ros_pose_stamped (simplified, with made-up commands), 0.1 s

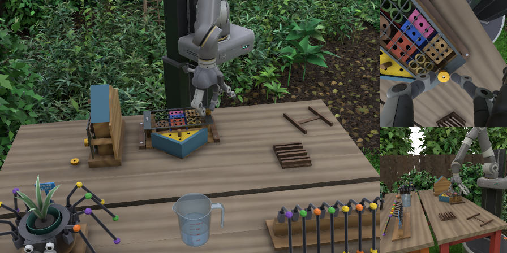R 302 -256 107, -1 0 -100, -18 98 0, 33, tips 0 -29 176, 30 124 157, 0 27 178, -30 122 159. Base. Camera 1219 -1091 863, -64 53 -56, 65 76 -4
pose: {position: {x: 0.3021, y: -0.2560, z: 0.1066}, orientation: {x: 0.090, y: -0.996, z: 0.002, w: 0.003}}
gripper: {position: 0.0334}
thumb: {thumb_x: 0.0000, thumb_y: -0.0295, thumb_z: 0.1757}
index: {index_x: 0.0303, index_y: 0.1244, index_z: 0.1568}
middle: {middle_x: 0.0000, middle_y: 0.0272, middle_z: 0.1781}
ring: {ring_x: -0.0303, ring_y: 0.1221, ring_z: 0.1594}
base: {forward: 0.0000, left: 0.0000, turn_left: 0.000}

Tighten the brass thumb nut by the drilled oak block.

pose: {position: {x: 0.3021, y: -0.2558, z: 0.1071}, orientation: {x: 0.085, y: -0.996, z: 0.002, w: 0.003}}
gripper: {position: 0.0336}
thumb: {thumb_x: 0.0000, thumb_y: -0.0290, thumb_z: 0.1756}
middle: {middle_x: 0.0000, middle_y: 0.0266, middle_z: 0.1780}
ring: {ring_x: -0.0303, ring_y: 0.1258, ring_z: 0.1558}
